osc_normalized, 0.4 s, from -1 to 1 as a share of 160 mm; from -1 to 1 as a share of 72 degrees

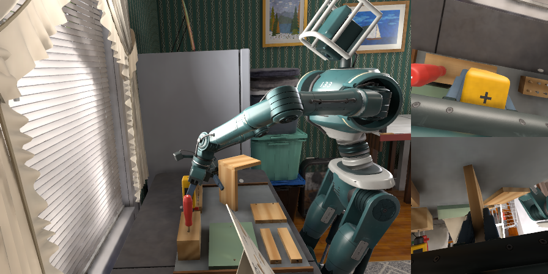R 484 -93 835, -41 70 -59, -86 -51 0, 15. L 624 156 911, 39 -1 -92, -4 -100 0, 42. Base. Camera 555 1122 1351, 0 -97 -23, -100 1 -4

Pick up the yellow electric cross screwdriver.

[0.000, 0.000, 0.000, 0.000, 0.000, 0.000, 1.00, -0.003, 0.000, 0.140, 0.000, 0.000, 0.000, 0.42, 0.000, 0.000, 0.000]
